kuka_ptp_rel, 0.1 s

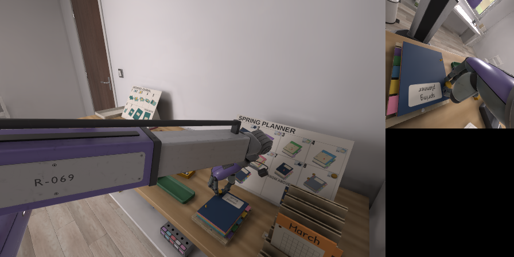R joints -3 79 252 21 -112 -155, 663 89 55, 2 11 -99, -93 37 3, 12, tips 16 34 122, 23 61 122, 6 62 122, -8 29 69, -17 30 60. Torso joints 693. Base. Camera 321 -305 517, 46 80 -38, 87 -49 1

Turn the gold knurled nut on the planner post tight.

PTP_REL {A1 0.77, A2 -0.11, A3 -7.6, A4 2.68, A5 2.19, A6 4.94}
GRIP(0.3)
SET_ring({ring_x 0.0, ring_y 0.7, ring_z -1.0})
